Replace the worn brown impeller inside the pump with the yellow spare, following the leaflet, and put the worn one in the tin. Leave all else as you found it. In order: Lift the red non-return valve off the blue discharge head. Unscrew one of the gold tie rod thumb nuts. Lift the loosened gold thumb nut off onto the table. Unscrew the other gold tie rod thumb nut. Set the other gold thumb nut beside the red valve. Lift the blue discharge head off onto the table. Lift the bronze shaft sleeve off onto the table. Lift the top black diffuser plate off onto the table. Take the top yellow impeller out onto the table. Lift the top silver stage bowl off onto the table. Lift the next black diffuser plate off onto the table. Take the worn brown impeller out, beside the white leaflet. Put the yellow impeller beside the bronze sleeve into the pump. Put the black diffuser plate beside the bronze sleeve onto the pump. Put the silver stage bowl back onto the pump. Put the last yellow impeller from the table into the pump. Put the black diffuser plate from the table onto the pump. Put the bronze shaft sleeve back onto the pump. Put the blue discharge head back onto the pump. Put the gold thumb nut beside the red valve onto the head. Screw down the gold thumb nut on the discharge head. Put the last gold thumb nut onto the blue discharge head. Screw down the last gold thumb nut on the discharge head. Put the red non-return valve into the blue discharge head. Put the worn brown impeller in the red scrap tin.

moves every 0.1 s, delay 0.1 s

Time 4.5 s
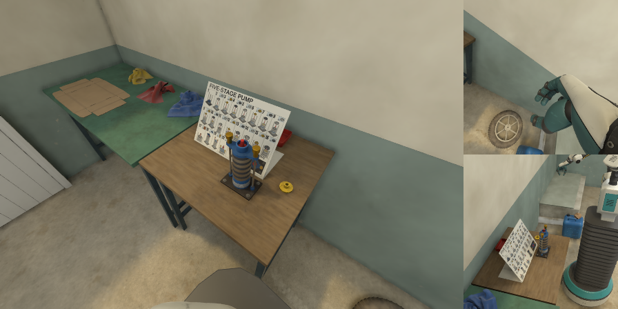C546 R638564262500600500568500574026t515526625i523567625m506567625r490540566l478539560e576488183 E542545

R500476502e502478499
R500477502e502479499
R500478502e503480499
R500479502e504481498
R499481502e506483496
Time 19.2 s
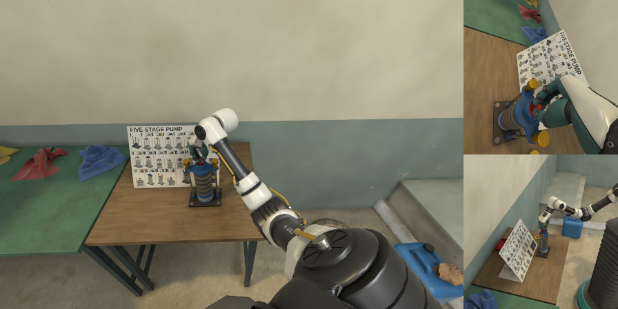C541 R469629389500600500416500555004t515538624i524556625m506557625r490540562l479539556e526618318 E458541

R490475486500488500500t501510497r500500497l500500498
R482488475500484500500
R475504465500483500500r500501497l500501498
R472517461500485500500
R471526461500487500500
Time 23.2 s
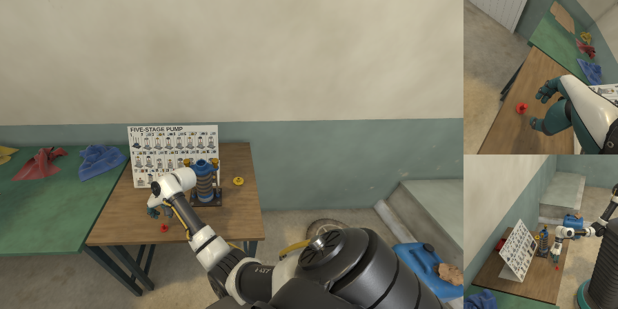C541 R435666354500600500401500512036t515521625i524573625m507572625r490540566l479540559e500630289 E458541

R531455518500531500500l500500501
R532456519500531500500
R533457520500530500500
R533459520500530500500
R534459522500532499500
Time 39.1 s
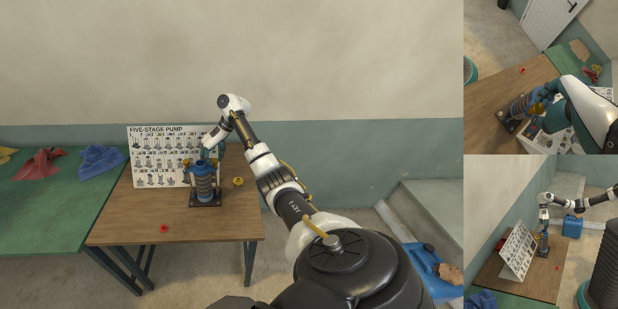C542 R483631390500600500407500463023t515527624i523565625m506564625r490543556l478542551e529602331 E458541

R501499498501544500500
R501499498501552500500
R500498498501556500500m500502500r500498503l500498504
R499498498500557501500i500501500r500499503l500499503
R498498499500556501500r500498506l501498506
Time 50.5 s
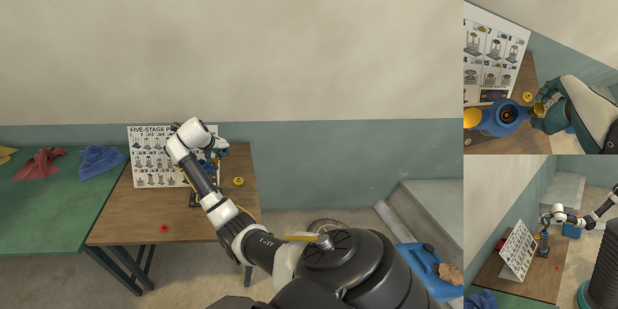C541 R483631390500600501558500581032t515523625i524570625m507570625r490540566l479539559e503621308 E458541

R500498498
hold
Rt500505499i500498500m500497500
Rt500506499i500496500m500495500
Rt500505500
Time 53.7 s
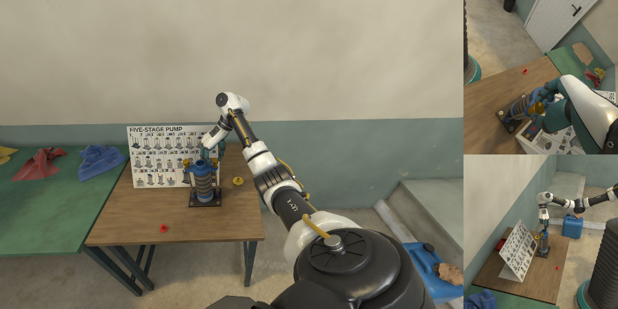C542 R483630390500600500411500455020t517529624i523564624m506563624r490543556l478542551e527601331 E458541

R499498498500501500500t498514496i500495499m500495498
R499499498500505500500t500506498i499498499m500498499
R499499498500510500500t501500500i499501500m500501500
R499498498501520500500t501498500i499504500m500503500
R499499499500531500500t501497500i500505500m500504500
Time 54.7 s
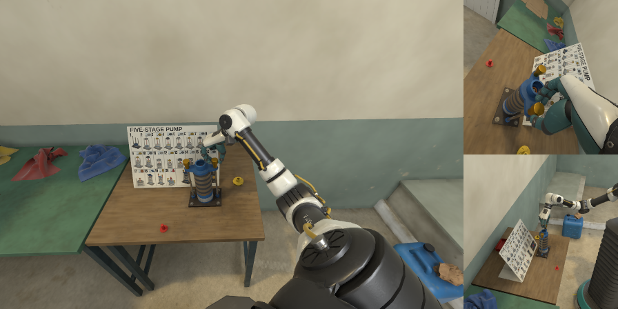C541 R483630390501600500406501533028t516525624i523568625m506568625r490543556l478542551e544612322 E458541

R498498499500556501500i500502500r500498506l500498504
R499499499501555500500t499499500r500500503l501499506
R500499499500555499500r500500502
R500499499500556499500r500500502l501499504
R499499499500558499500r500499503l500500502
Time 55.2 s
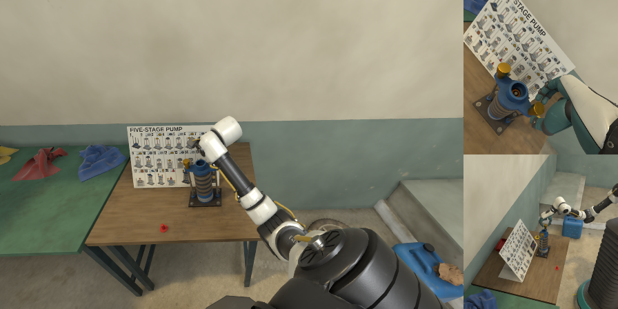C541 R483630390499600500473500596031t515524624i523570625m506570625r490541562l479540557e527624310 E458541

R499499498499557499500r500500502l500500501
R499498498499550499500r500500502
R499498498500538499500
R499499498500521499500
R500498498500508499500
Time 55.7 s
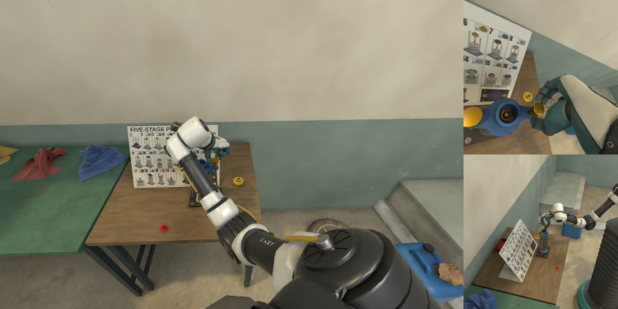C541 R483630391499600500557500582031t515524624i523570625m506570625r490540566l479539559e503621308 E458541

hold
hold
Rt500502501i500500501m500499501
Rt500504501i500492501m500496501
Rt500505500i500496500
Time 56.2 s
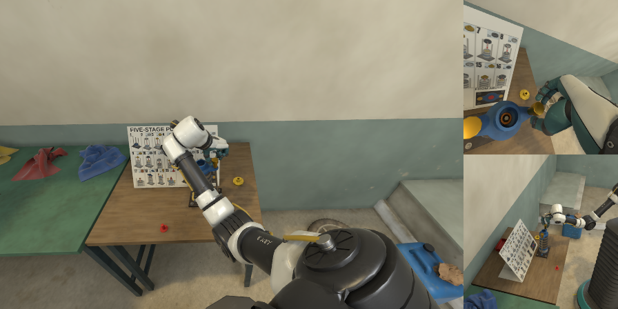C541 R483630390500600500563500578031t515524624i523570625m506570625r490540566l479539559e501620309 E458541

Rt500507500i500494500m500494500
Rt500504499i500498499m500499499
Rt500508498i500495499m500497499r500500499l500500499
Rt501513496i499493498m500495498r500500497l501500497
Rt501515495i499492497m500493497
Rt501516495i499491497m499493497r500500497
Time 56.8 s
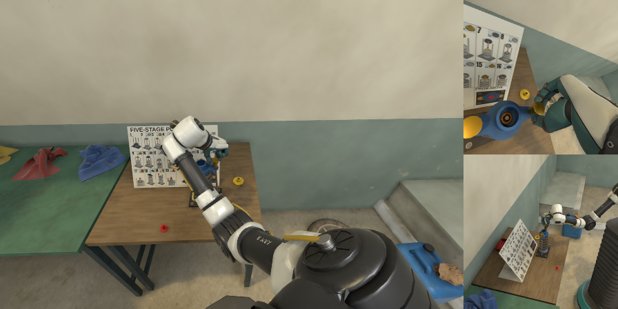C541 R483630390500600500563500578020t515529624i524564625m507565625r490540563l479539557e501620309 E458541

R500498498500490500500r500500497l500500498
R500498498500477500500i499491498l500500498
R500498498500462500500t502517495r500500497l500500498
R500498499500451500500r500500497l500501498
R500498499500445500500i498491497m500493497l500501498
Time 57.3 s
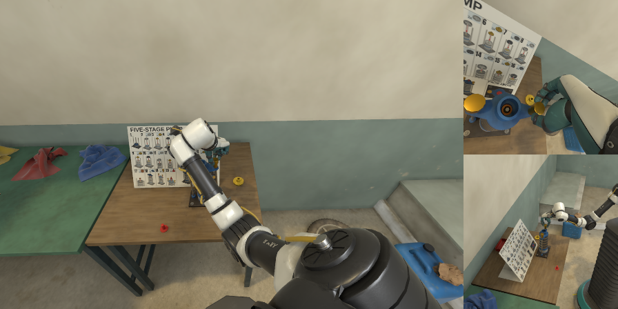C541 R483630390500600500530500595019t515530624i524563625m505564625r490540560l479539554e508623307 E458541

R500498499500443500500t501517495r500501498l500501498
R500498499500443500500
R500498499500443500500
R499498499499444501500m501494498r499501499l500501499
R499498499499444501500
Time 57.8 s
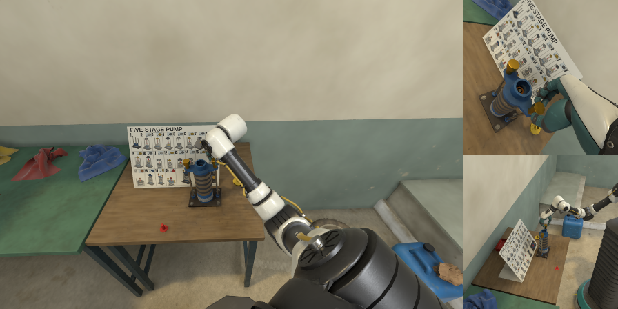C541 R483630390501600500438500578019t516529624i524563625m505564624r490541558l479541552e535622314 E458541

R499498499499443501500
R499498499500443501500r500501499
R499498499500443500500
R499498499500443500500
R499498499499449500500
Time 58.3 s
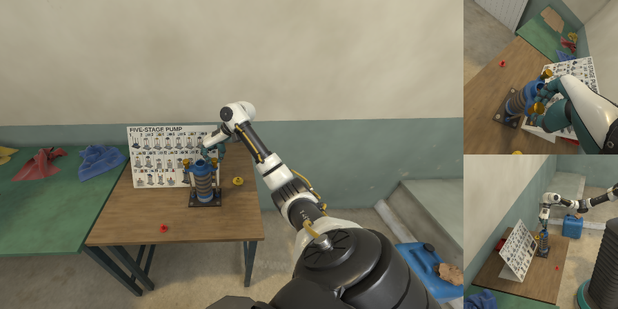C541 R483630390501600500400501492019t516529624i524563625m506564625r490542556l478542551e540608326 E458541

R499498498499469501500
R499498498500488500500
hold
hold
R499498498500505500500t499516495m500495498r500501499
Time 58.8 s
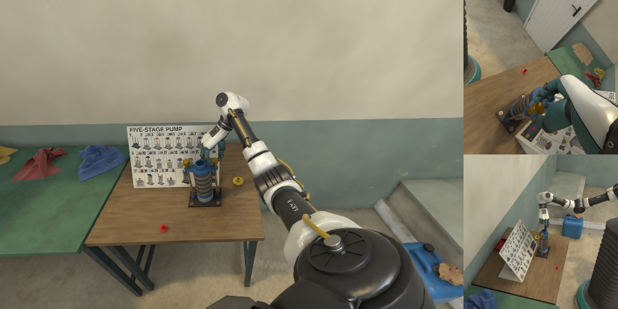C542 R483630390500600500410500456019t516529624i524563625m506564625r490542556l478542551e527601331 E458541

R499498498500511500500t499507498i499496499m500498499
R499498498500522500500t500499500i500501500m500501500r500499500
R499498498500533500500t501498500i500503500m500502500r500499500
R500498498500545500500t501497500i500505500m500505500
R500499498501553500500t501496500i500506500m500505500r500500503l500499502
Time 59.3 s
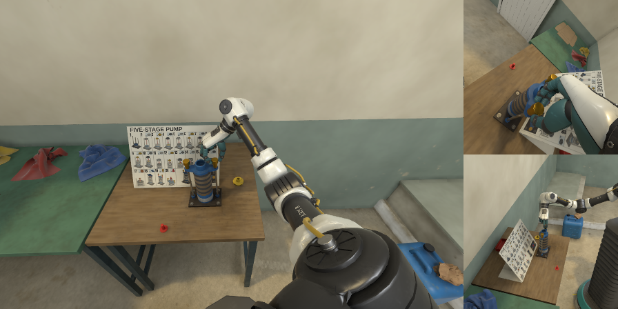C542 R483630390501600500401500490024t515526625i524565625m507565625r490542556l478542551e535606328 E458541

R500499498501556500500r500499504l500499503
R499498498501558501500t499498500r500499507l501497504
R498498498500557501500t499500500l501499505
R499499499500555500500m500501501r500500504
R499499499500555499500r500500502l500500503
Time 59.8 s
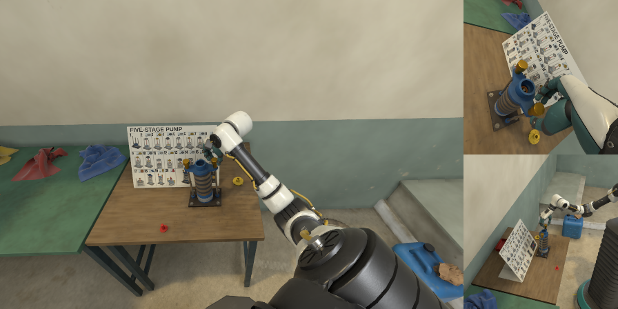C541 R482630390499600500435500576032t515523625i524570625m507570625r490541563l479539557e541618316 E458541

R499499499500556499500r500500502
R499499499500557499500
R500499498499558499500l500500501
R500499498499556499500r500500501
R499499498500548499500
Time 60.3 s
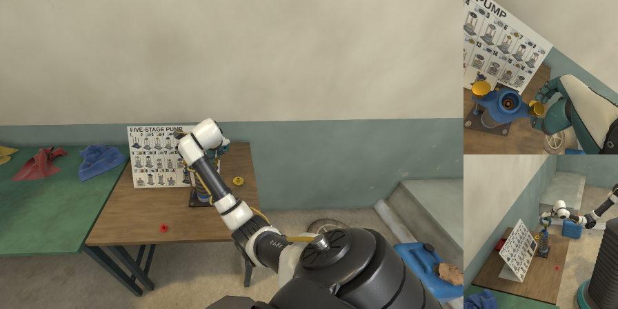C541 R483630390499600500535500594032t515523625i524570625m507571626r490541566l478539559e509623308 E458541

R499499498500535499500
R499498498500519499500
hold
hold
Rt500505500i500496500m500494500
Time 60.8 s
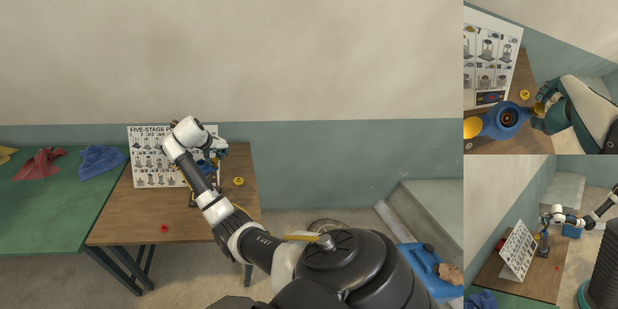C541 R483630390500600501563499578032t515523625i524570625m507571626r490541566l478539559e501620309 E458541

Rt500506500
Ri500496500m500494500
Rt500505500i500496501m500495500
Rt500500499i500496500m500499499
Rt500504499i499499500m500497499
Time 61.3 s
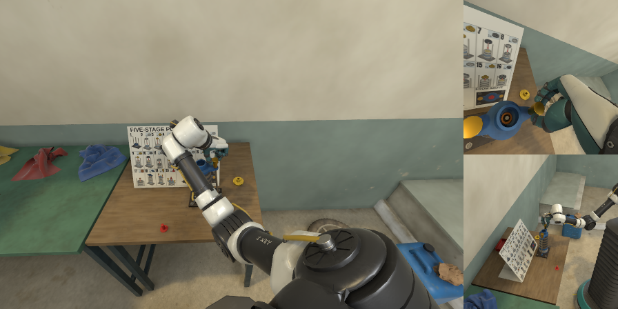C541 R483630390500600500563499578022t515528625i524565626m507565626r490541566l478539559e501620309 E458541

Rt501510497i499497498m499494497r500500498l501500498
Rt501513497i499496498m499492497r500500497
R500498498500499500500l501501497
R500498498500488500500r500500497
R501498499500474500500r500500497l501500498
R501498499500459500500t500511497r500500497l500500498
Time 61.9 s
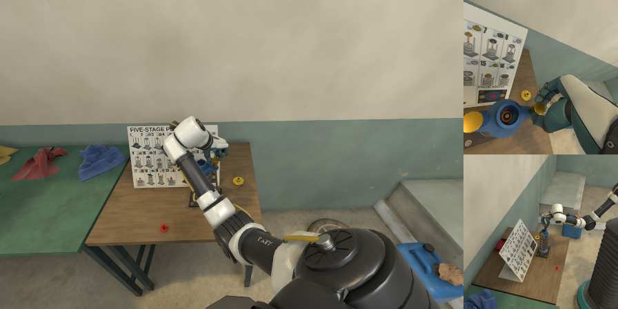C541 R483630390500600500549500587020t516530624i524565625m506565625r490541562l479540556e505622308 E458541

R501498499500449500500
R500498499500444500500t500513496i499495499m500493497r500500497l500500498
R500498499500443500500t500516495i499494498m500491497l500501498
R500498499500443500500t500517495i499493498r500501497l500501498
R499498499500444500500l500501498
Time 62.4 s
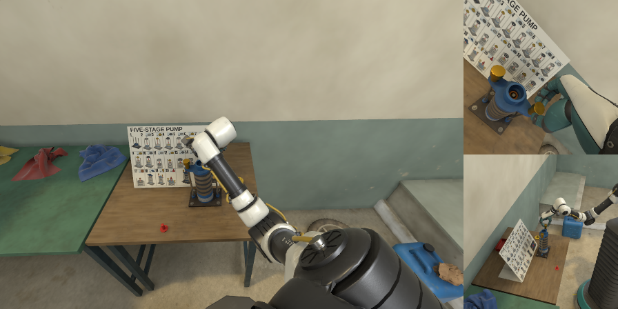C541 R483630391501600500469500595020t516530624i523564625m506564625r490540559l479540553e524625310 E458541

R499498499500444501500t499517495
R499498499499443501500i499494499r499501499l500501499
R499498499499443501500
R499499499499443501500
R499499499500443501500r500501499
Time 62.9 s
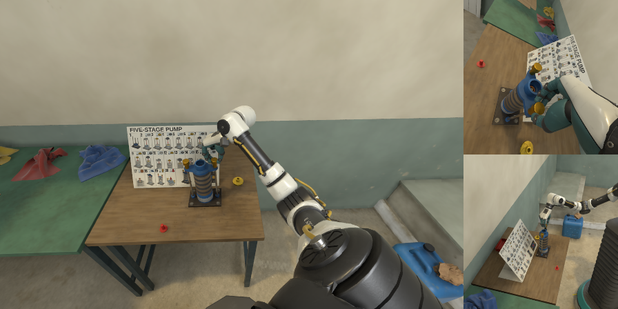C541 R482630390501600500402501518019t516529624i523564625m506564625r490542557l478542551e542610324 E458541

R499499499500443500500
R499499499500452500500
R498498499499473500500
hold
R499499498500499500500
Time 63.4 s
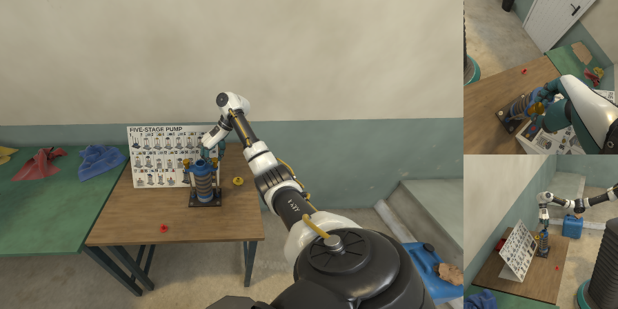C541 R483630390500600500410500456019t516529624i523564625m506563625r490543556l478542551e528602331 E458541

Rt498517495
hold
Rt498514496i500496499m500494498
R499499498500505499500t499505499i500498500m500498499
R499498498500511499500t500499500i500501500m500501500
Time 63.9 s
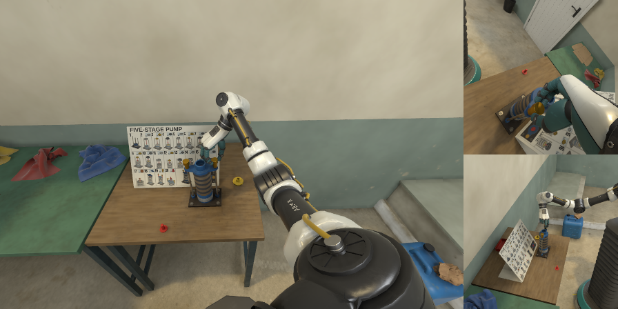C541 R483630390500600500410500456020t516529624i523563625m506563626r490543556l478542551e527601332 E458541

R499499499500522500500t500497500i500503500m500503500
R499499499501532500500t501496500i500506500m500505500
R500499498501544500500t500496500i500506500m500506500r500498503l500500502
R500498498500552500500r500498506l500499503
R501498498500556500500t500499500r500498506l500499503
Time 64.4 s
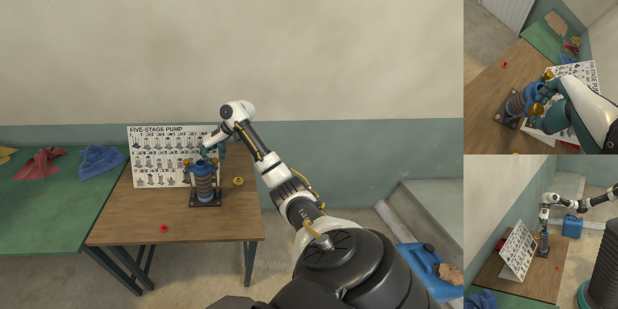C542 R483630390501600500401501516032t515523625i523570625m506570626r490541559l478541553e542610324 E458541

R500498498500557500500r500500503l501498505
R498498498501557501500t500501500r500500502
R498499499501556501500r500500502l501499504
R499499499500555500500r500500502l500500502
R500499499500555499500r500500502
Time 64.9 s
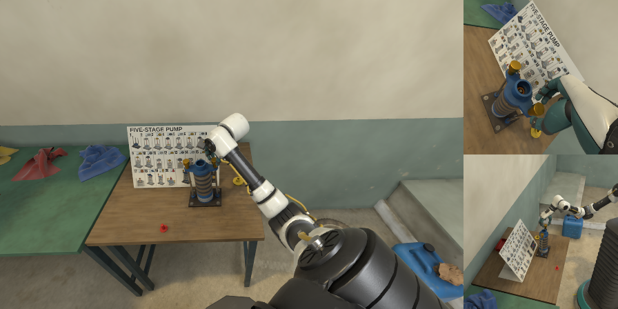C541 R483630390499600500457499590032t515523625i523570625m506571626r490540564l479539559e533623312 E458541

R499499499500556499500r500500502l500500501
R499499498499558499500
R499499498499556499500
R499499498499550498500
R499499498500537498500
